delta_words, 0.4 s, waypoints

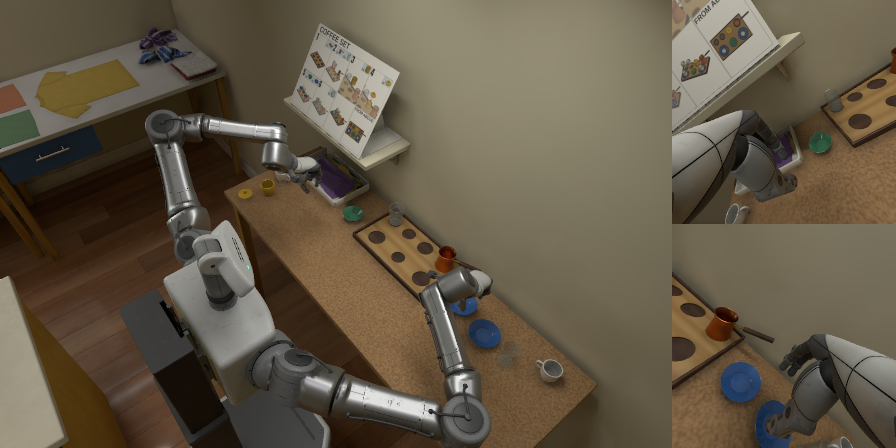R 384 1210 809, 10 100 3, 73 -9 68, 69, tips 12 8 134, 26 94 136, 7 93 135, -11 44 71. L -100 1146 1228, 6 100 6, -74 8 -67, 13, tips 15 -30 134, 16 -72 136, 7 -47 80, -11 -44 72. Base. Camera 1360, -1 74 68, 100 1 0

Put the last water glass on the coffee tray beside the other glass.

R right 100 down 18 near 128 tipaway 2 cw 17 tipleft 1 open 1t500500500i500500500m500500500r500500500 L right 0 close 1t500500500i500500499m500500500r500501500 B500500500
